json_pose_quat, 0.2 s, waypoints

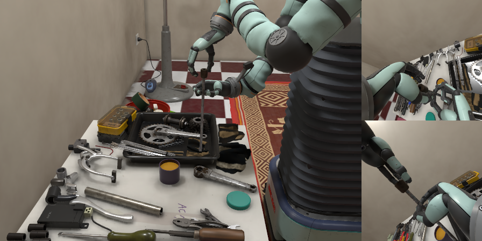R 492 80 604, 37 93 0, 93 -37 0, 0, tips 15 29 91, 16 44 91, 5 38 53. L 493 64 671, 1 -2 -100, -77 -63 1, 38, tips 12 -14 104, 17 -64 105, 4 -65 105. Camera 483 937 969, 7 -88 -46, -100 -8 0
{"right": {"position": [0.492, 0.080, 0.604], "rotation": [0.395, -0.587, -0.396, -0.586], "gripper": 0.000, "thumb": [0.015, 0.029, 0.091], "index": [0.016, 0.044, 0.091], "middle": [0.005, 0.038, 0.053]}, "left": {"position": [0.493, 0.064, 0.671], "rotation": [0.008, 0.904, -0.427, 0.009], "gripper": 0.038, "thumb": [0.012, -0.014, 0.104], "index": [0.017, -0.064, 0.105], "middle": [0.004, -0.065, 0.105]}}

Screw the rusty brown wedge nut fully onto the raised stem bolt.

{"right": {"position": [0.492, 0.080, 0.605], "rotation": [0.395, -0.588, -0.398, -0.583], "thumb": [0.017, 0.038, 0.087], "index": [0.017, 0.036, 0.086]}, "left": {"position": [0.490, 0.073, 0.666], "rotation": [0.000, 0.965, -0.263, -0.002], "thumb": [0.013, -0.013, 0.104], "middle": [0.003, -0.065, 0.105]}}
